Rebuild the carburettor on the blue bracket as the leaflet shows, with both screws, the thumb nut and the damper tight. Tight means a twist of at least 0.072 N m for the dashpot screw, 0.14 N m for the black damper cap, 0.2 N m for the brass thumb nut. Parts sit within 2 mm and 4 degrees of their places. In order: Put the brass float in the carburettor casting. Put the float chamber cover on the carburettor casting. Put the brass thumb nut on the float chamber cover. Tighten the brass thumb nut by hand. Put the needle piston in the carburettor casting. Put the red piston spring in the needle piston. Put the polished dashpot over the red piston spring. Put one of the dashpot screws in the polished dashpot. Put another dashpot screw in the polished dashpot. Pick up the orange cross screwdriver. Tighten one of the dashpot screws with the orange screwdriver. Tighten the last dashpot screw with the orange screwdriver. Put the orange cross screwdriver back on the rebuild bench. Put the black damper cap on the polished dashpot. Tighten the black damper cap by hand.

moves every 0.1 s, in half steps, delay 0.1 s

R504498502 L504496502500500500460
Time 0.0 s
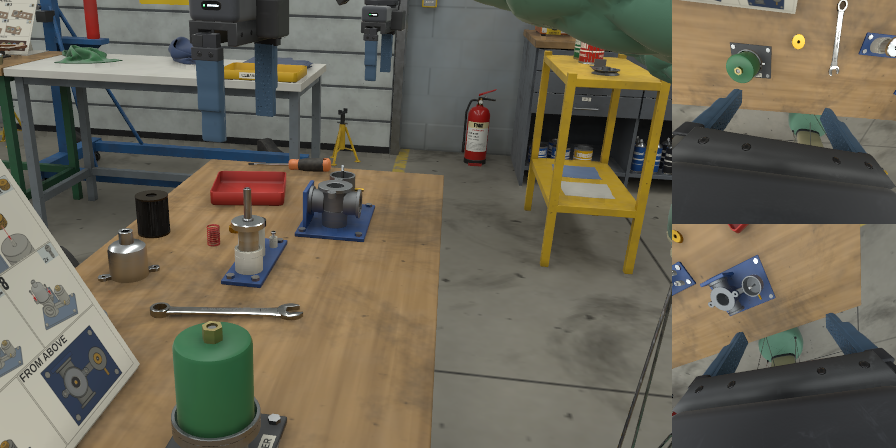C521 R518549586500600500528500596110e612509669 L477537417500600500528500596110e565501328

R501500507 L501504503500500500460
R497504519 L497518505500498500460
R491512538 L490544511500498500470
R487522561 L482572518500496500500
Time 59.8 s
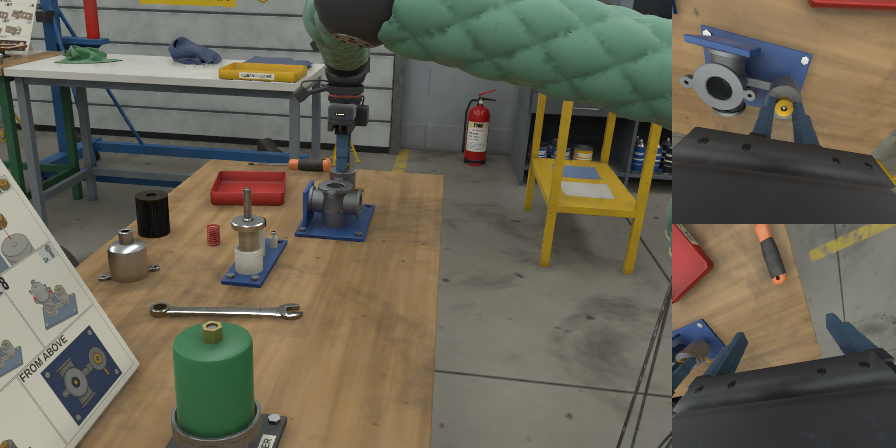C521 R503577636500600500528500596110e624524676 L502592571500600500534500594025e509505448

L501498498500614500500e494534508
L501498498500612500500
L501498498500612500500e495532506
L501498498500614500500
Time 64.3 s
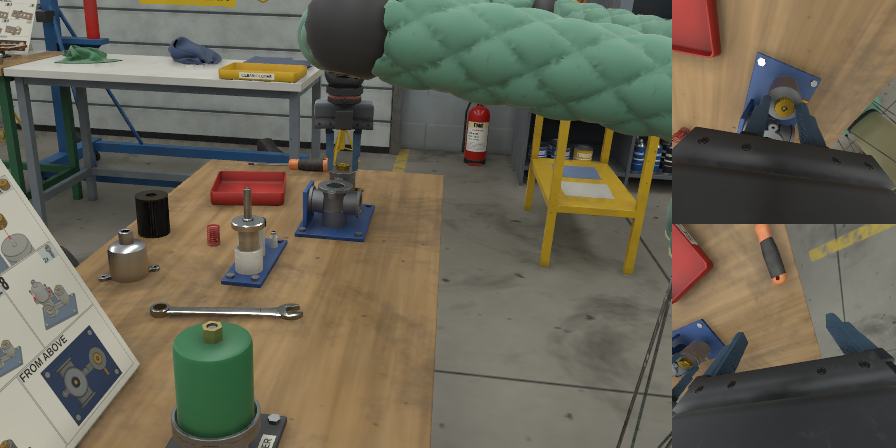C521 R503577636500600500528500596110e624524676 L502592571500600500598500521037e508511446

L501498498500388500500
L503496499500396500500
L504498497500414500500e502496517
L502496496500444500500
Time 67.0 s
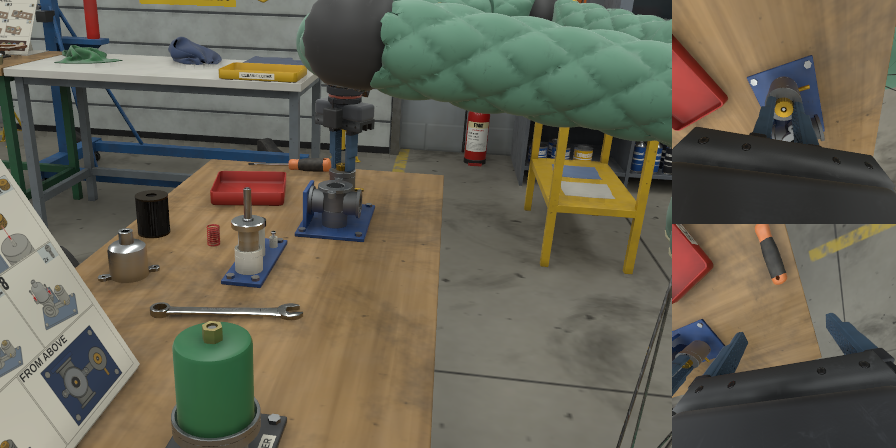C521 R503577636500600500528500596110e624524676 L502592571500600500568500426024e507516445

L500496496500558500500
L500496496499550502500
L500496496500546500500e499514511
L502496496500548500500
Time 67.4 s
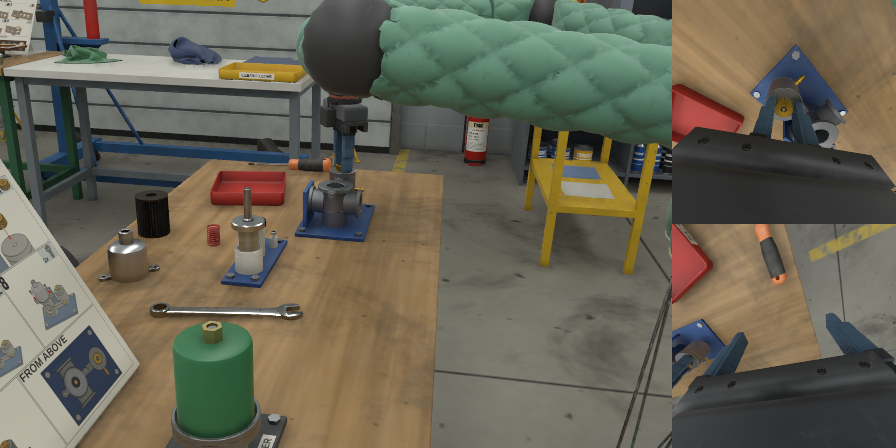C521 R503577636500600500528500596110e624524676 L502592571500600500534500406024e507518445

L500496496500548500500
L500494496500546500500
L500496496499546502500e500510509
L501496498499548502500
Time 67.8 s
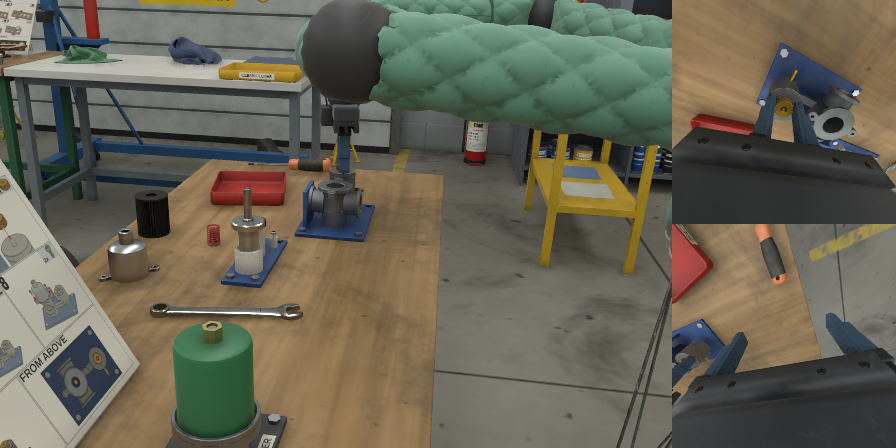C521 R503577636500600500528500596110e624524676 L502592571500600500501500400024e507519445

L501496498500548500500
L501496498500546500500
L501498498500500500500
hold
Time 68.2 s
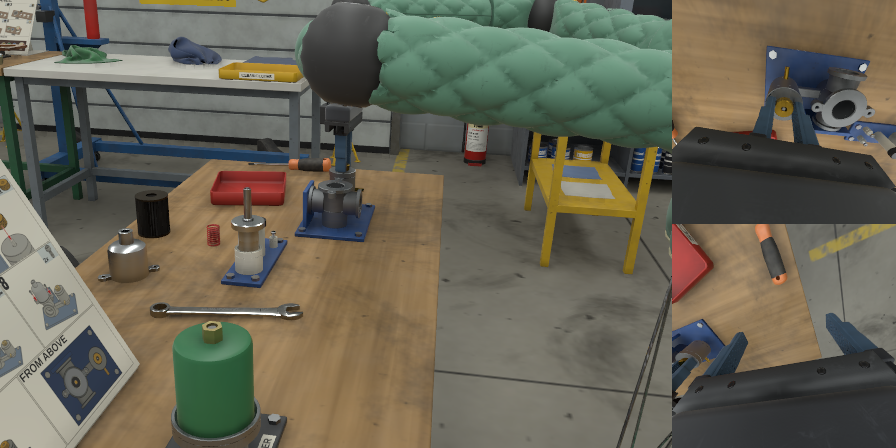C521 R503577636500600500528500596110e624524676 L502592571500600500479500402024e506521445

hold
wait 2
L502498496500500500500
L502496496500508500500
L501496498502518501500e500508513
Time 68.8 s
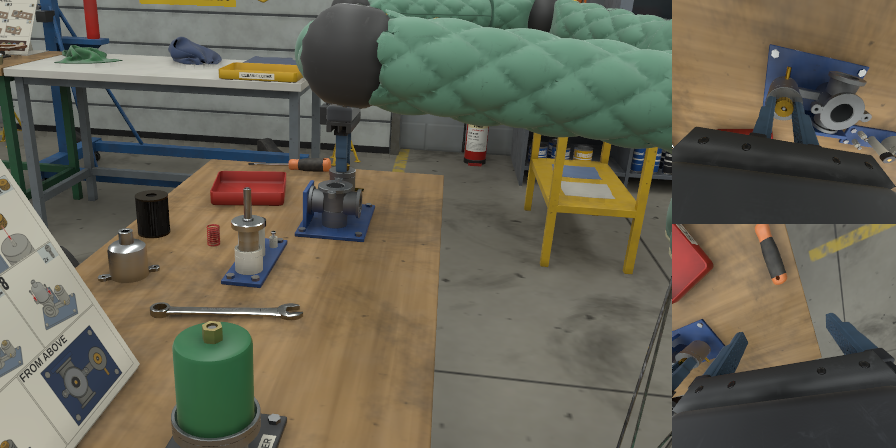C521 R503577636500600500528500596110e624524676 L502592571500600500481500402024e506521445

L501496498502522501500
L501496498502522501500
L504496497500520500500
L504496497500518500500
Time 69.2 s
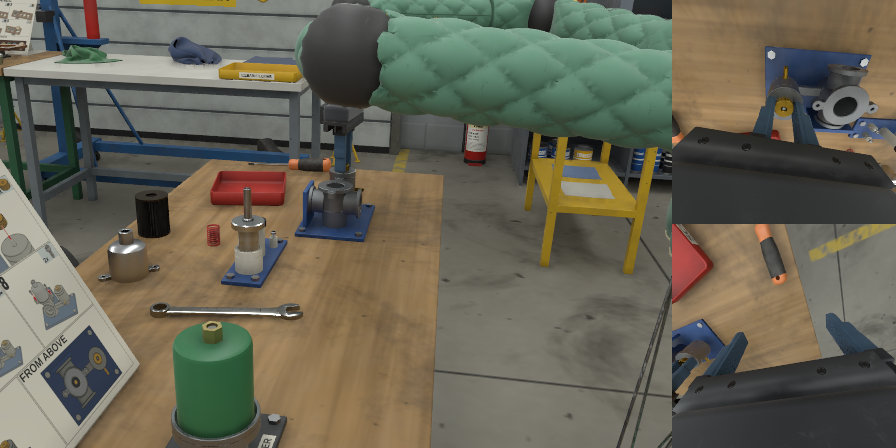C521 R503577636500600500528500596110e624524676 L502592571500600500468500405024e506521445

L504496497500512500500
hold
L501496498500504500500
hold
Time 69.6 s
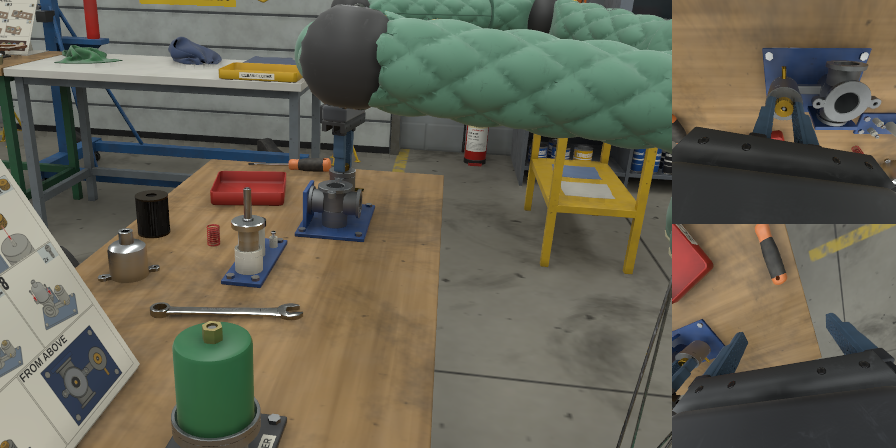C521 R503577636500600500528500596110e624524677 L502592571500600500463500407024e506521445

hold
L501496498500502500514
hold
hold
hold
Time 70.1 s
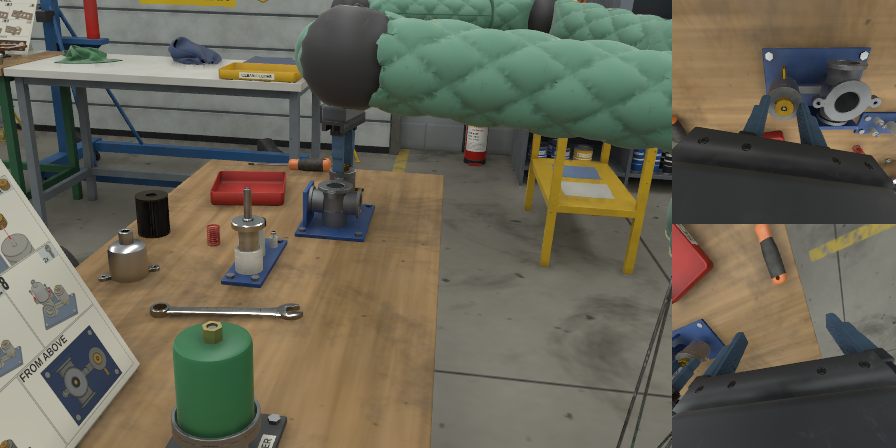C521 R503577636500600500528500596110e624524676 L502592571500600500463500407038e506521445

L502494496
L502484496
L501472494
L493460478500496500500e501488489
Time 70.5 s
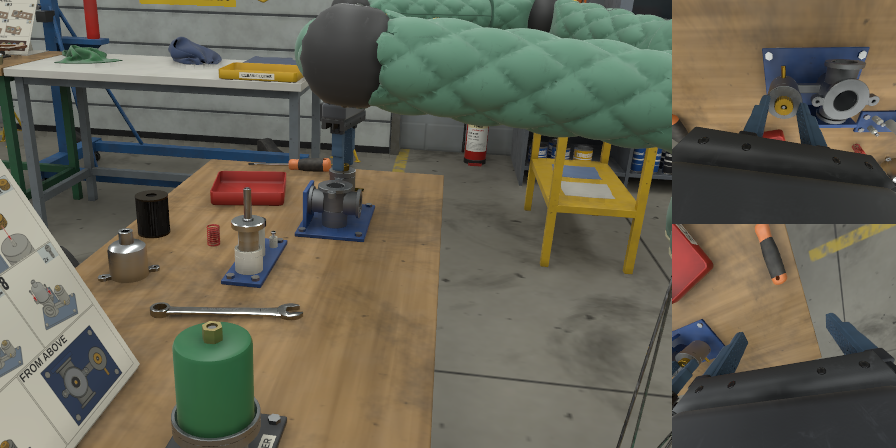C521 R503577636500600500528500596110e624524676 L502590571500600500463500407038e506521445

L482454457500492500500e500484469
L468454427500488500500e500486444
L459456405500484500500e502486422
L450460391500480500500e505490408
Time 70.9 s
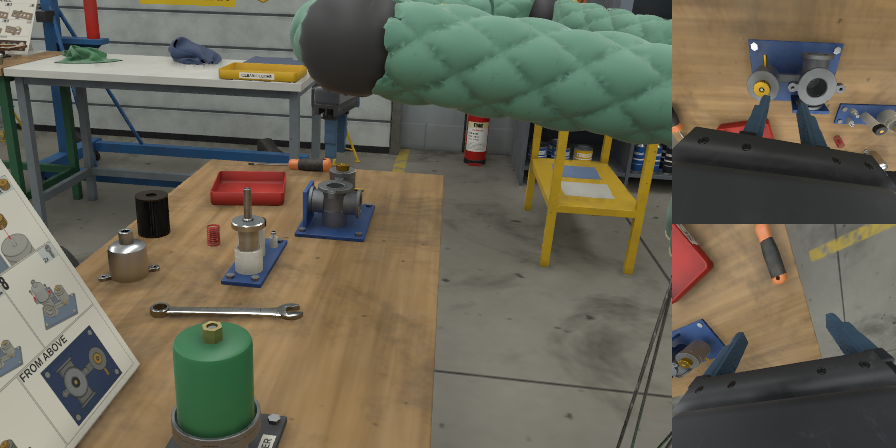C521 R503577636500600500528500596110e624524676 L497582560500600500469500405038e507516436

L450464388500478500500e507494412
L447466385500476500500e511496409
L451472387500474500500e513500414
L448476383500474500500e516504412
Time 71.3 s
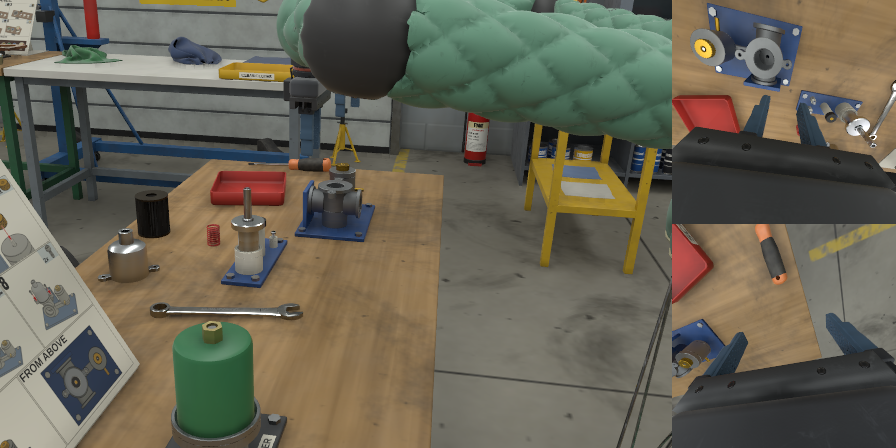C521 R503577636500600500528500596110e624524677 L486575537500600501485501401038e509512415

L448478383500476500500e519506415
L449484386498478499500e520504427
L447486385498478499500e522508428
L453494395500480500500e520516436
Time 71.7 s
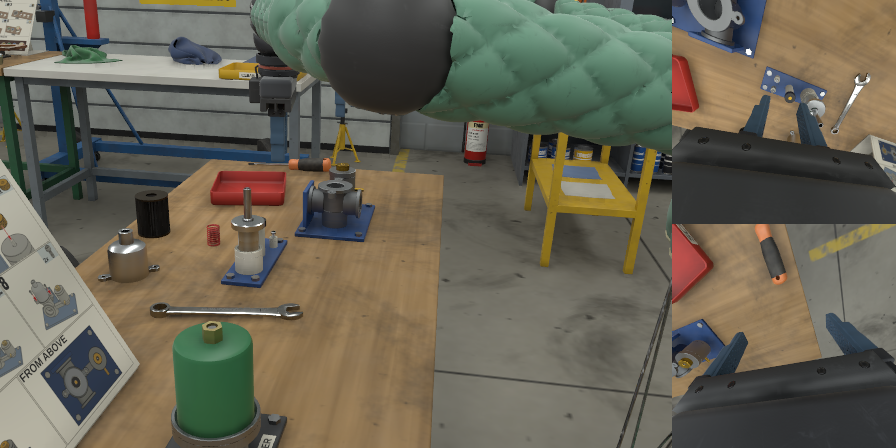C521 R503577636500600500528500596110e624524677 L473571510500600500504500400038e515512390

L459504409500484500500e517516450
L473512439
L486516466500496500500
L495512484
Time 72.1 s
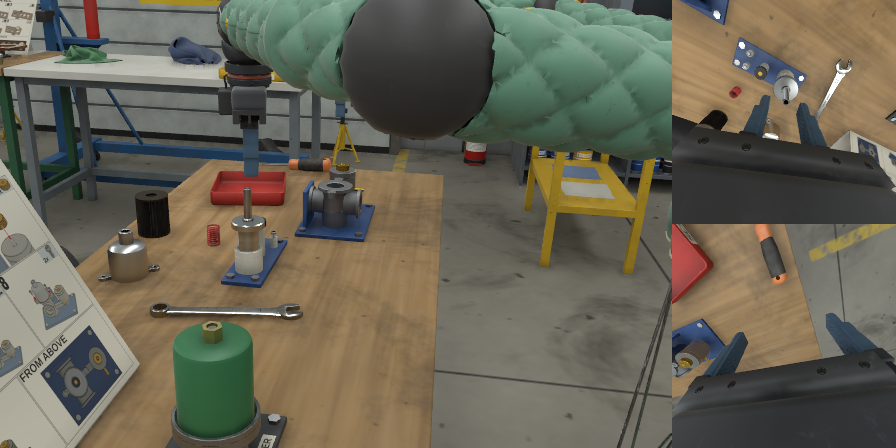C521 R504577636500600500528500596110e624525677 L467573496500600501512501401038e519514380

hold
hold
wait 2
L500512500499500502496
L497530501
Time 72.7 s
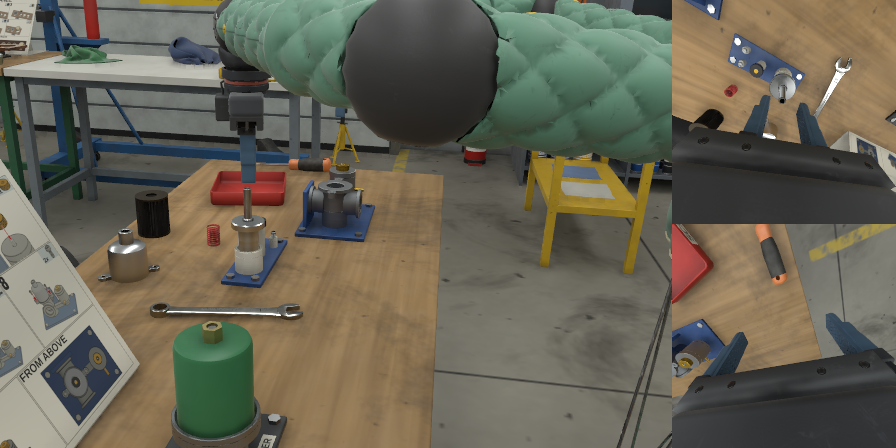C521 R503577636500600500528500596110e624525677 L466574496500600501512501401038e519515380

L498546499
L498550499
L501542498500500500500e489522517
L501528498e491510518
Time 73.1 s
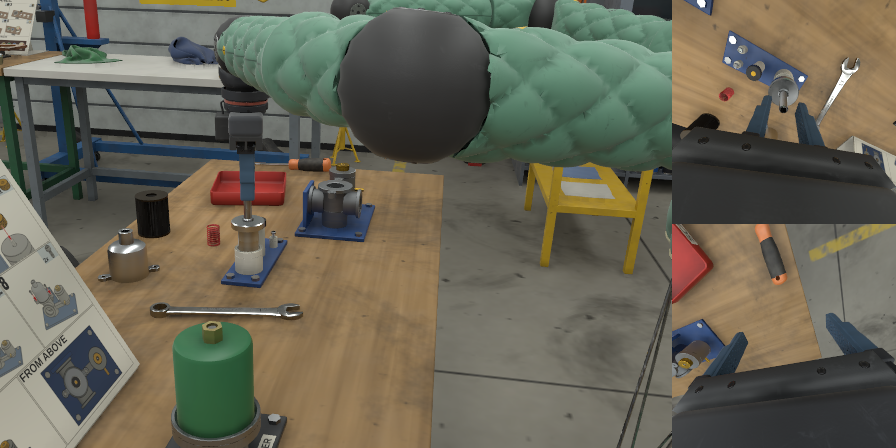C521 R503577636500600500528500596110e624525677 L466584496500600500512500401034e518520380

Le493508514
L504502497
hold
hold
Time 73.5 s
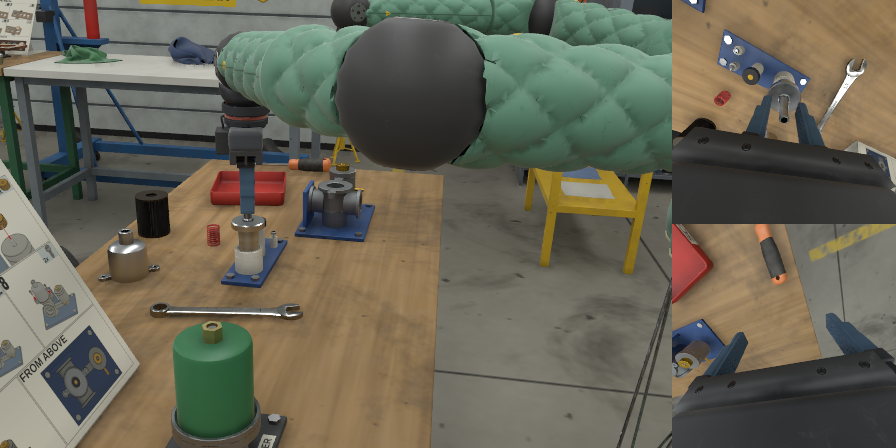C521 R504577636500600500528500596110e624524677 L466587496499600500512500401034e518520380

L501498498500500500466
hold
hold
hold
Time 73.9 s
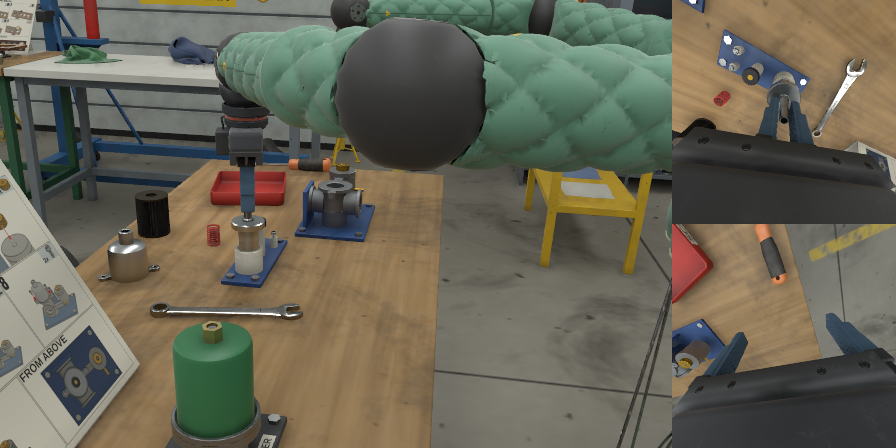C521 R503577636500600500528500596110e624524677 L466587496500600500512500401011e518520381

hold
hold
L501484498
L501468498
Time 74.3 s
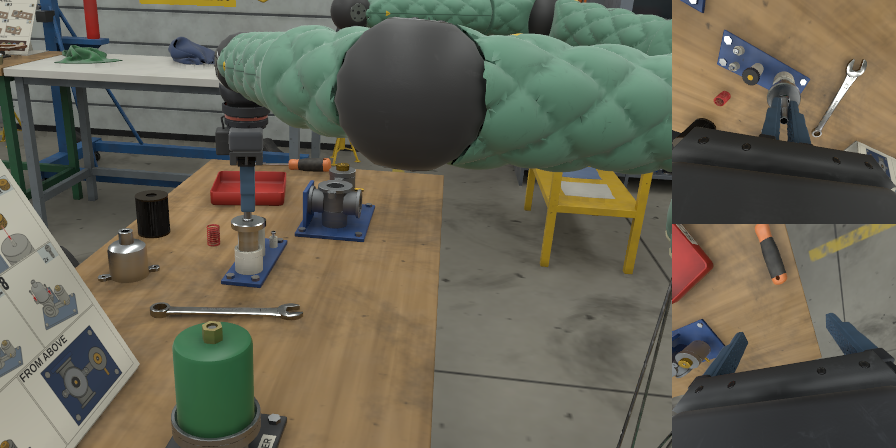C521 R503577636500600500528500596110e624524677 L466586496500600500512500401011e518520381

L501446498
L503430499e497476514
L511430510e495472522
L520440526500504500500
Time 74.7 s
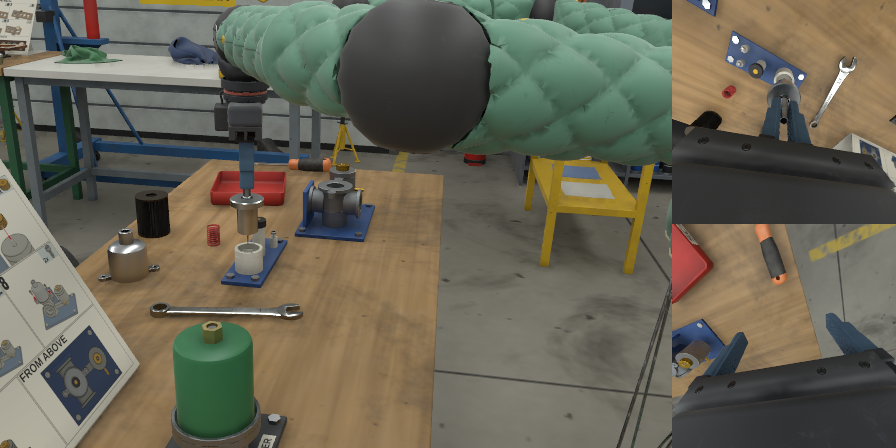C521 R503577636500600500528500596110e624524677 L466574497500600500512500401011e518514381

L536450552500508500500
L548456577500510500500
L560460597500514500500e474482581
L566466604500516500500e475480588
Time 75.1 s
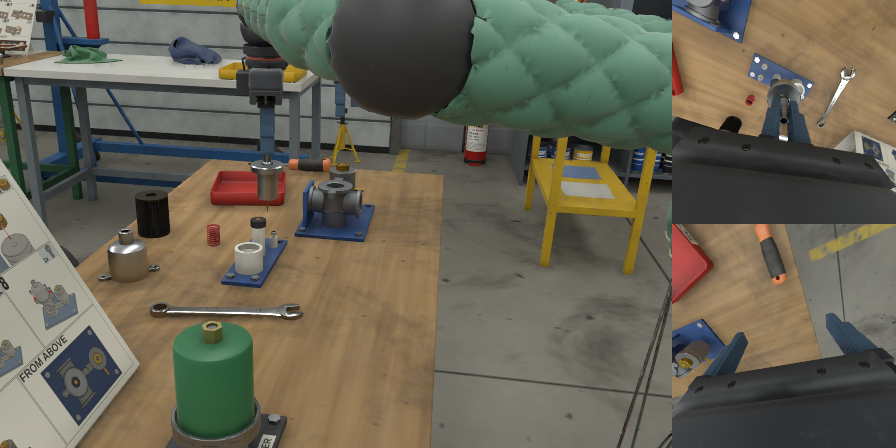C521 R503577636500600500528500596110e624525677 L475566512500600500505500400011e515510392

L569472606500518500500e475482595
L569482606500518500500e477492596
L567488602500516500500e480496600
L564496598500514500500e483502599
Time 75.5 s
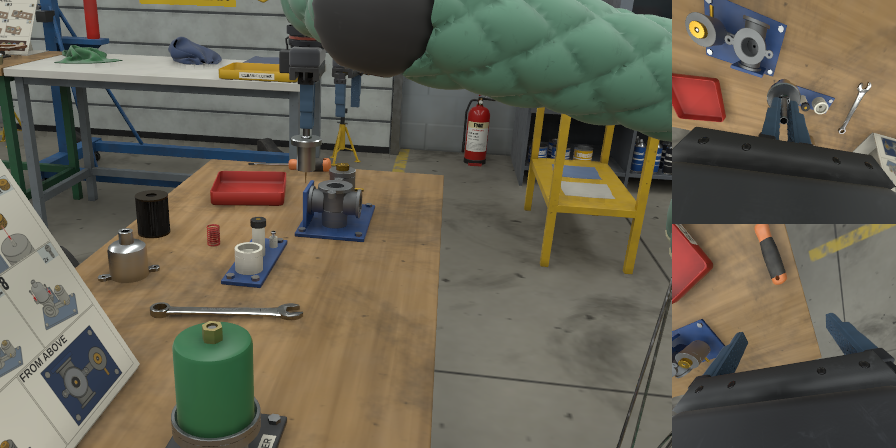C521 R504577636500600500528500596110e624524677 L488562532499600499493499400011e512506406

L553508581502510501500e485508585
L541520560502508501500e487518568
L523534530e491524540
L509544509
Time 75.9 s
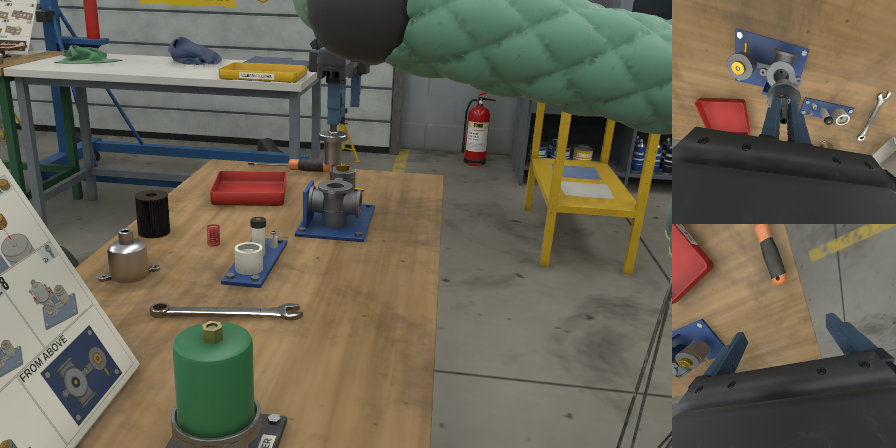C521 R503577636500600500528500596110e624524676 L498566549499600499486499401011e509506423

L501540498
L502526496
L504512497
hold
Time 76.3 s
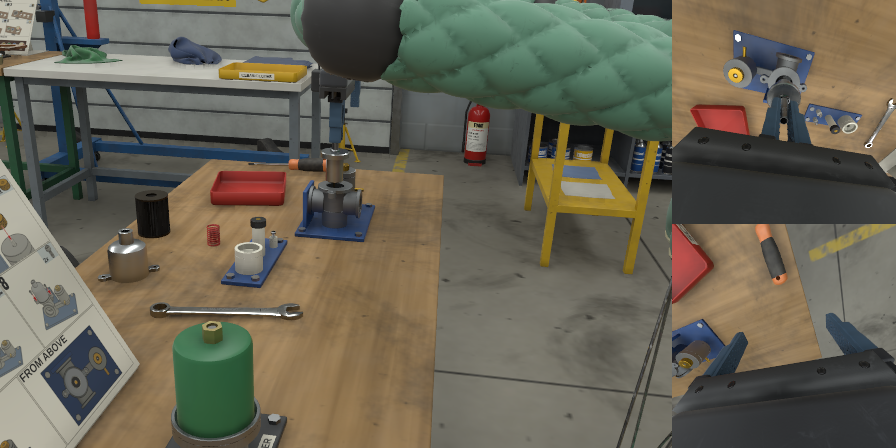C521 R503577636500600500528500596110e624524676 L498573549499600500486499401011e508510423

L501496498
hold
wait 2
L502496496
hold
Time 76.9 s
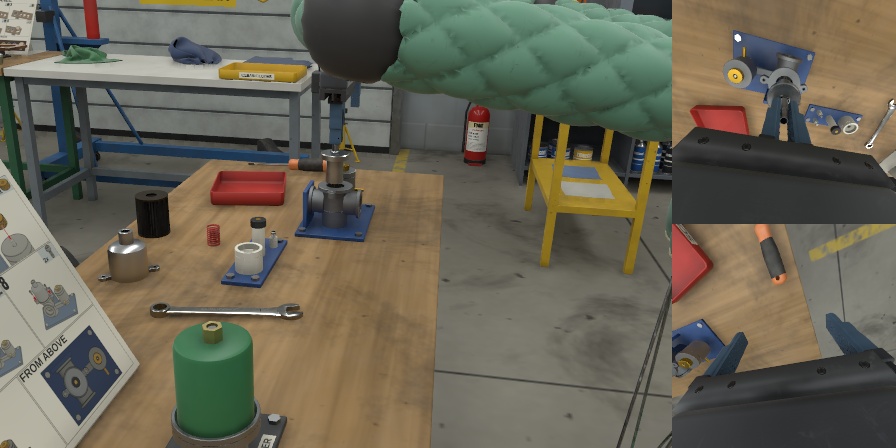C521 R503577636500600500528500596110e624524677 L498573549499600500486499401011e508510423

L502496496
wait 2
L502498496
L502500496501500498500
L504504497
L504506497
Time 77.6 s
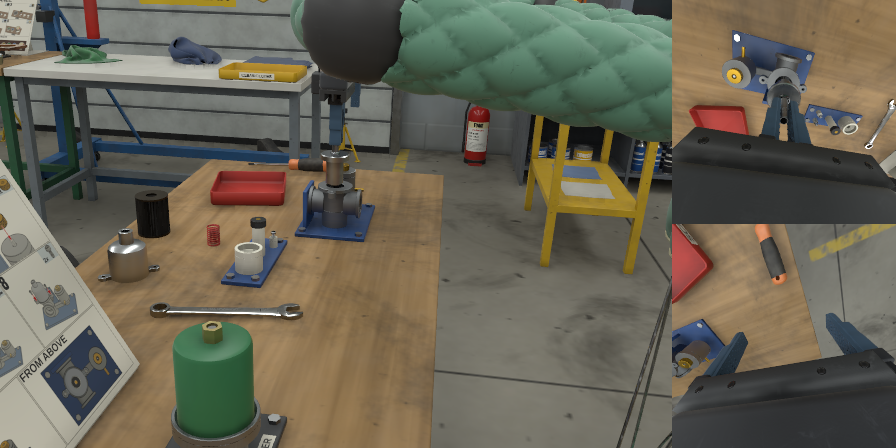C521 R503577636500600500528500596110e624524677 L498574549499600500486500401011e508510423

L501506498
L501506498
L502508496
L502494496
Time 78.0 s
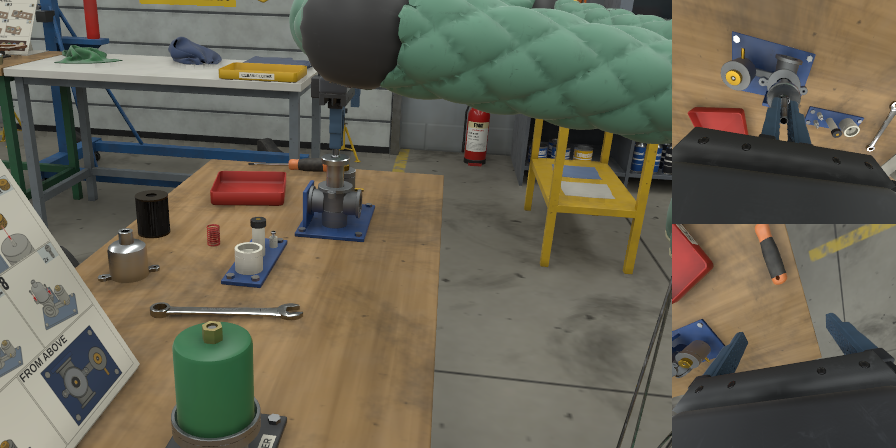C521 R504577636500600500528500596110e624524677 L499576549500600500486500401011e508512423

hold
hold
hold
L501496498
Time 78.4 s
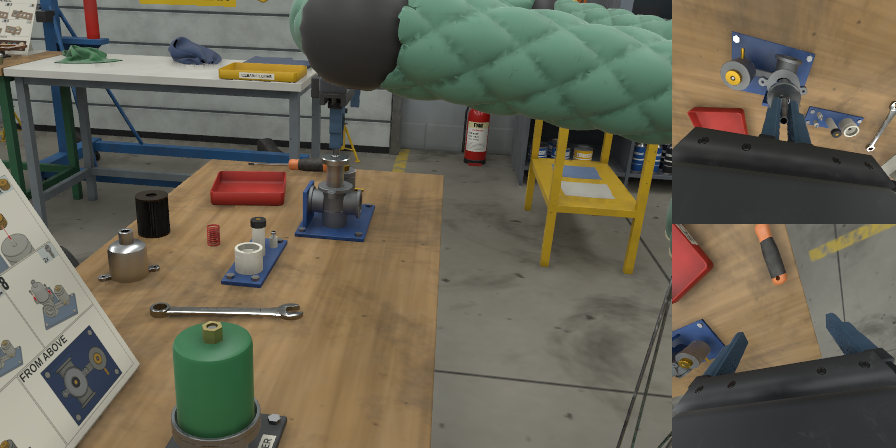C521 R503577636500600500528500596110e624524677 L499575549500600500486500401011e508512423

hold
hold
L502494496
hold
L503494499498500499500
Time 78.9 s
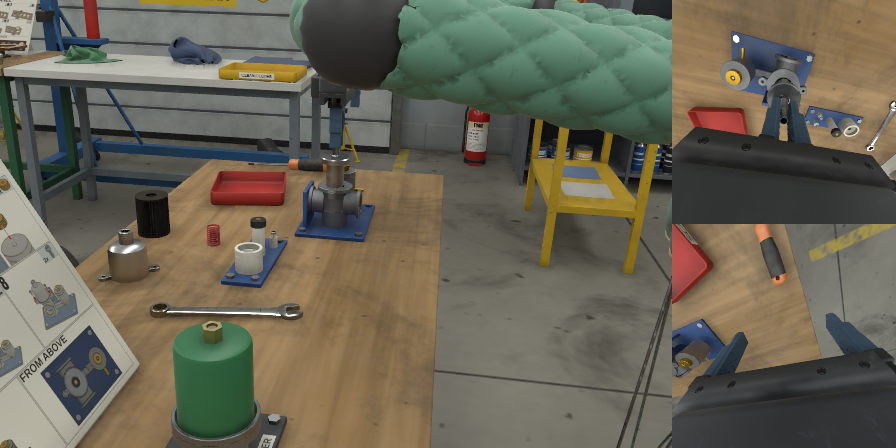C521 R503577636500600500528500596110e624524677 L498575549500600500486500401011e508512423

L502496501
L502502501
L499506497
L500508496
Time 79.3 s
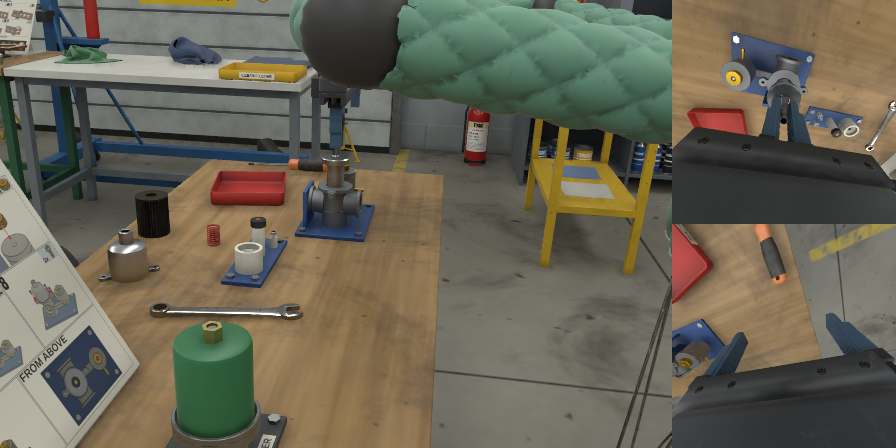C521 R503577636500600500528500596110e624524677 L499576549500600499486499401011e508512423

L502506496
L502508496
L502508496
L502508496
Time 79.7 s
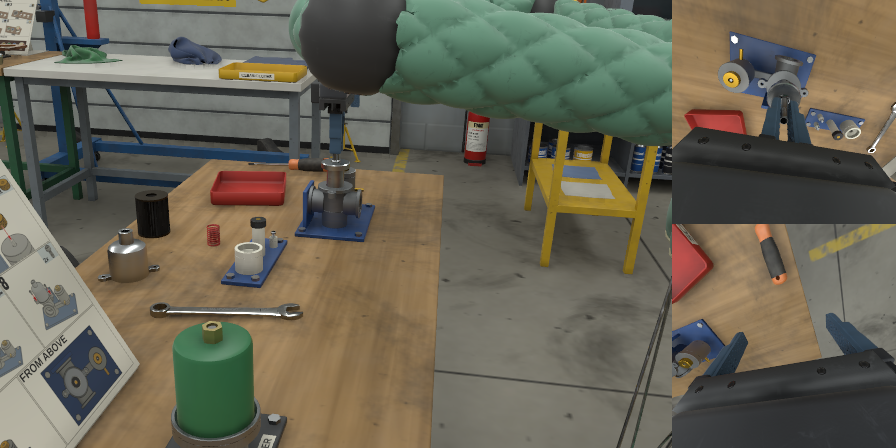C521 R503577636500600500528500596110e624524677 L499578549500600499486499401011e508514423

L502506496
L501506498
L501506498
L502508496
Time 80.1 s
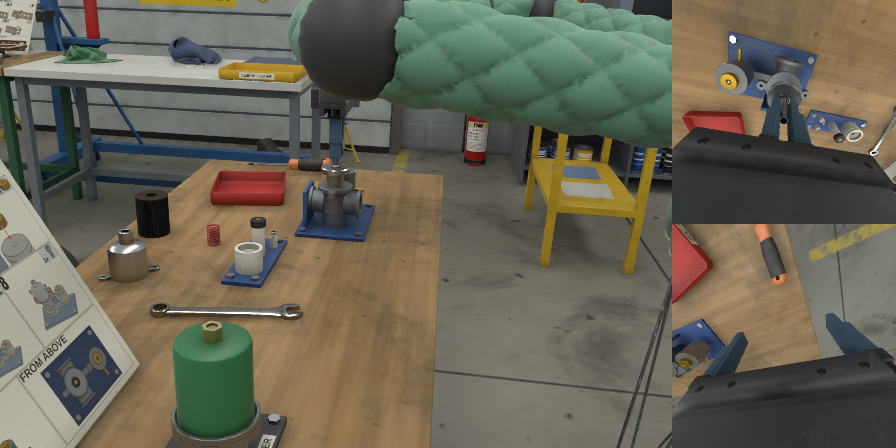C521 R503577636500600500528500596110e624524677 L499581549500600499486499401011e507515423

L502506496
L502508496
L501506498
L501508498e498508508
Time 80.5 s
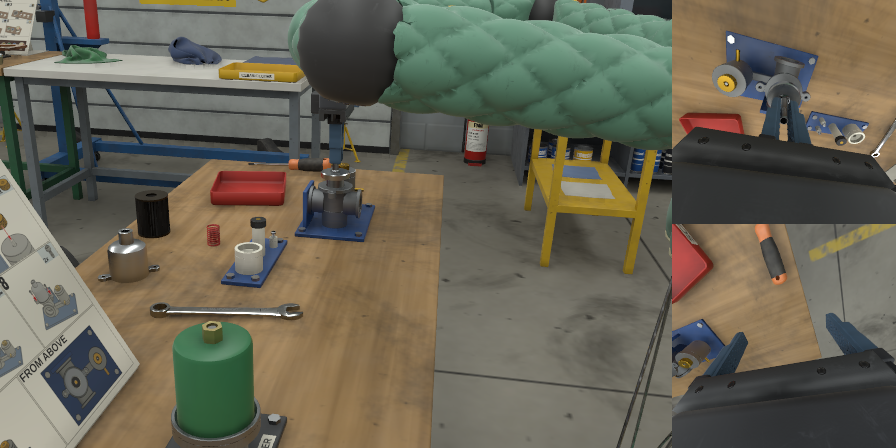C521 R503577636500600500528500596110e624524677 L499583549500600499486499401011e507516423

L502508496
L502506496
L502506496
L501506498
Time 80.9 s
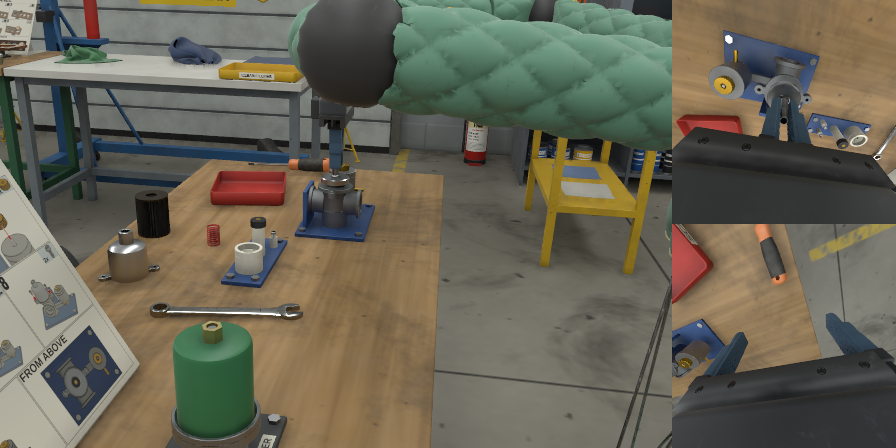C521 R503577636500600500528500596110e624524677 L499585549500600499486499401011e507517423

L501506498
hold
L502496496
hold
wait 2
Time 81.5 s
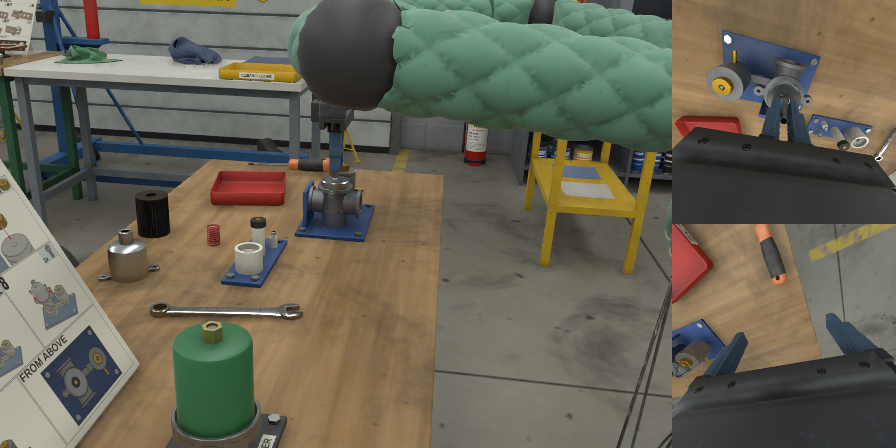C521 R503577636500600500528500596110e624524677 L499586549500600499486499401011e507517423

hold
hold
L501498498500500500534
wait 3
L502496496
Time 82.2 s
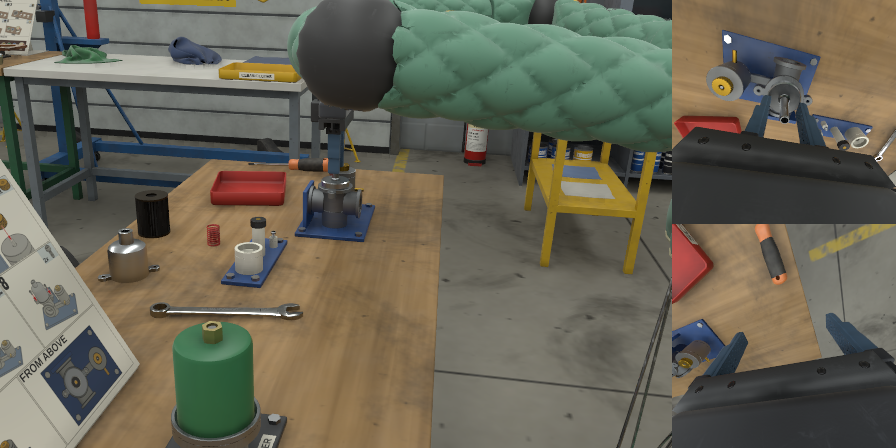C521 R503577636500600500528500596110e624524677 L499586549500600499486499401045e507517424

L502496496
L502494496
L501484498
L501468498
L499448497
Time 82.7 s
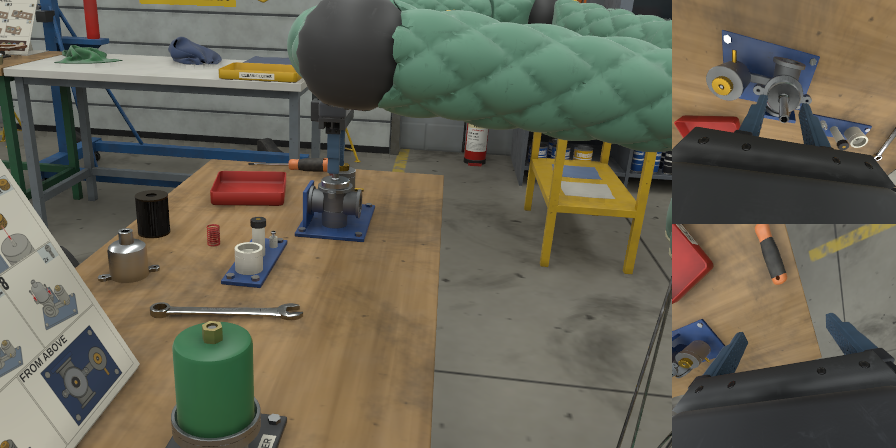C521 R503577636500600500528500596110e624524677 L498584549500600499486499401045e507516423

L494438495500498500500
L472448484500492500500e503484499
L445472472500486500500e502496488
L414500458500480500500e499512484
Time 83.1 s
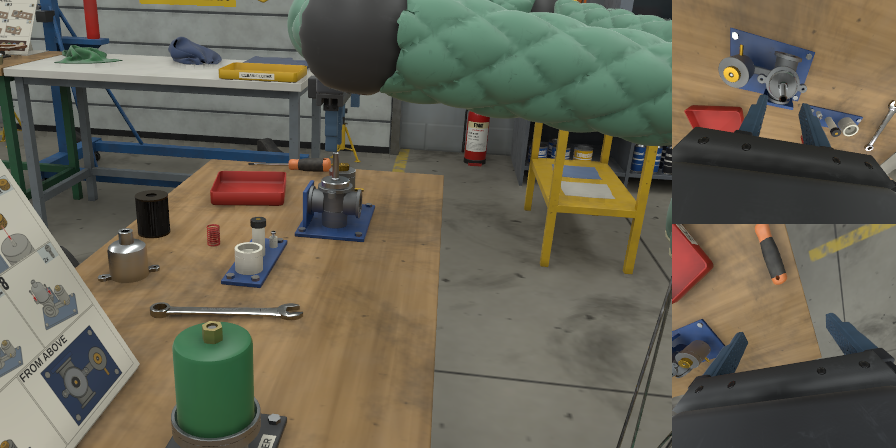C521 R504577636500600500528500596110e624524676 L494574547500600499490499401045e508512421

L395524450500474500500e498528483
L389542445502468501500e496536487
L392550447501466503500e495540493
L393556449501466503500e495542497
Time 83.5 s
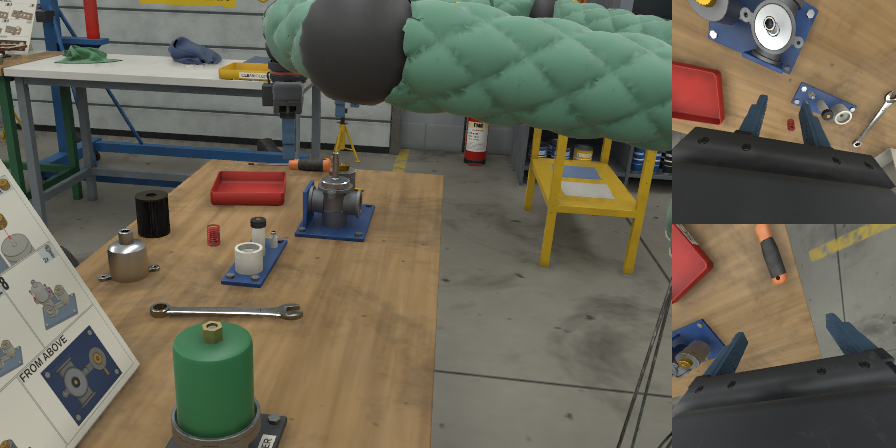C521 R503577636500600500528500596110e624524677 L473580537501600500510500400045e508517415

L396562449499466502500e493544510
L407568454499472502500e494548512
L424564463501478503500e493546519
L448556473501484503500
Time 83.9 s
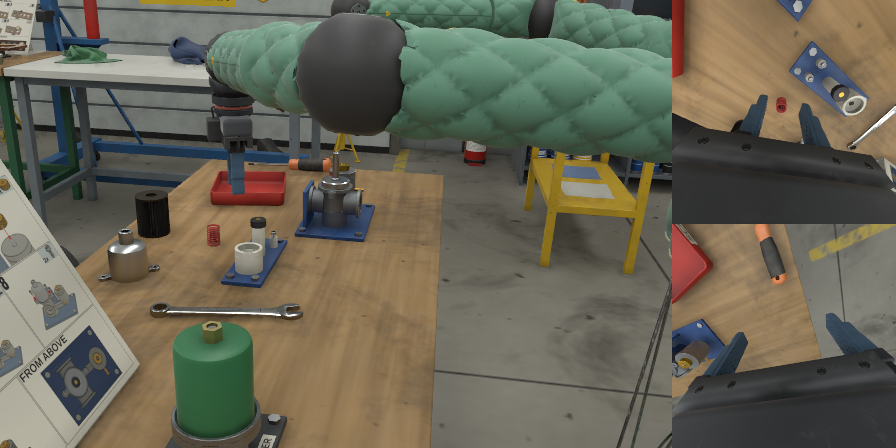C521 R503577636500600500528500596110e624525677 L452594528501600499531499405045e507524414

L474538484501490503500
L492518494
hold
L503498499500500500500
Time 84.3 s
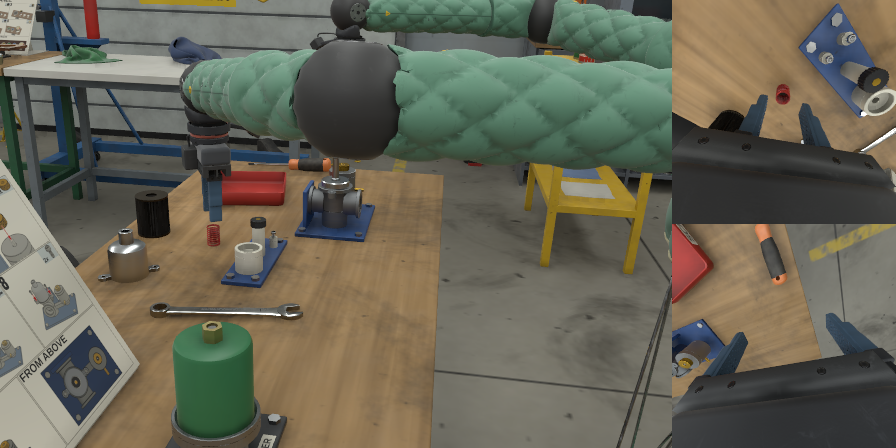C521 R503577636500600500528500596110e624525677 L446601525500600500537500407045e507527414

hold
hold
L500506500
L500518500
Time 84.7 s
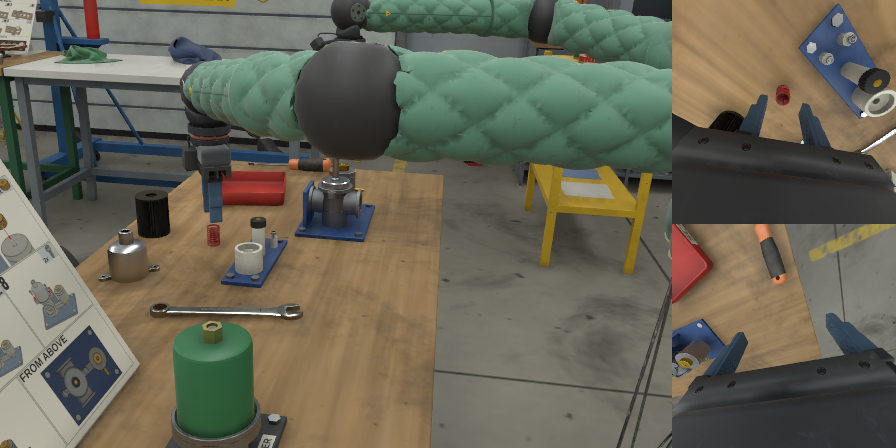C521 R503577636500600500528500596110e624525677 L446602525500600500538500407045e507528414

L503532499
L501540498
L501536498e496528521
L501522498e496520521
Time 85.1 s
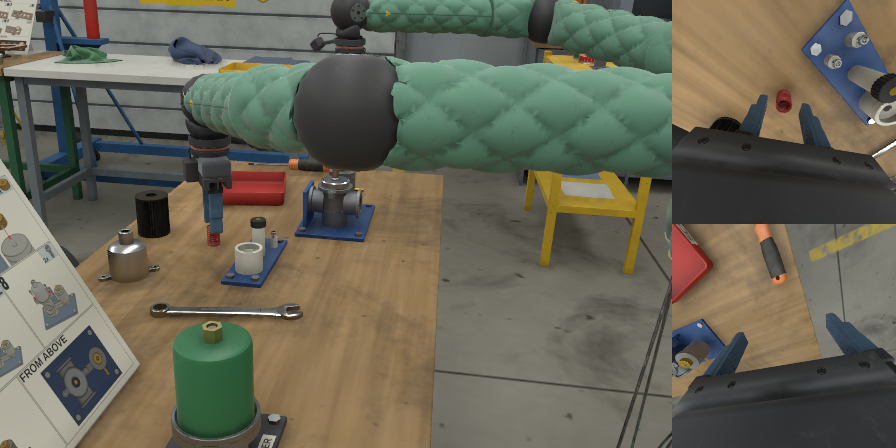C521 R503577636500600500528500596110e624525677 L446609525500600500537500407045e507532415

L501506498e498512517
Le498514517
hold
hold
